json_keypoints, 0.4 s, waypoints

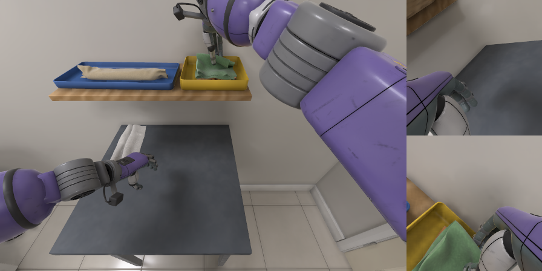R 738 -35 368, 5 -18 -98, 100 0 5, 18, tips 15 31 124, 21 63 125, 4 64 125, -13 64 121. L 446 191 88, 12 -6 -99, -90 42 -14, 59, tips 15 -10 124, 21 -84 125, 4 -84 125, -13 -85 122. Base. Head 0 45. Camera 166 0 561, 71 0 -70, 0 -100 0
{"right": {"points": [731.8, -14.1, 486.4, 719.0, -35.2, 367.4, 756.5, -35.2, 369.3], "thumb": [15.0, 31.0, 123.9], "index": [20.8, 63.5, 125.0], "middle": [4.0, 63.6, 125.0], "ring": [-12.6, 63.8, 121.4]}, "left": {"points": [431.6, 198.7, 206.7, 410.8, 208.1, 82.3, 482.0, 174.5, 93.3], "thumb": [14.6, -9.5, 124.3], "index": [21.3, -84.2, 125.2], "middle": [4.0, -83.8, 125.1], "ring": [-12.7, -84.5, 121.9]}, "base": [0.0, 0.0, 0.000], "head": [-0.001, 0.780]}

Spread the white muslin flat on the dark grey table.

{"right": {"points": [732.3, -16.2, 489.9, 721.8, -35.9, 370.3, 762.2, -36.0, 373.6], "thumb": [15.0, 29.0, 123.9], "index": [21.0, 64.1, 125.7], "middle": [4.0, 64.1, 125.0], "ring": [-12.6, 64.6, 121.5]}, "left": {"points": [431.8, 198.2, 207.0, 410.8, 207.7, 82.7, 482.4, 174.0, 93.7], "thumb": [14.7, -9.8, 124.3], "index": [21.2, -84.4, 125.2], "middle": [4.0, -84.0, 125.1], "ring": [-12.6, -84.7, 121.9]}, "base": [-0.1, 0.1, 0.000], "head": [0.000, 0.772]}
